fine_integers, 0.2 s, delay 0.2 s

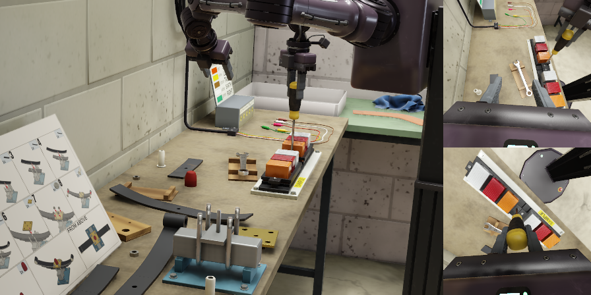R 324 -45 233, 0 -1 -100, -84 54 0, 31. L 480 148 298, 0 -71 -71, -100 0 -1, 58. Base. Camera -347 1937 609, 40 -88 -25, -91 -42 5
32448,-4532,23301,15036,-27519,64,3051,48016,14785,29794,17590,-17647,7350,5785,0,0,0

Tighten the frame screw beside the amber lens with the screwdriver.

32505,-4505,23373,25025,-18951,-21,2405,48038,14781,29782,17596,-17652,7342,5785,-7,3,1
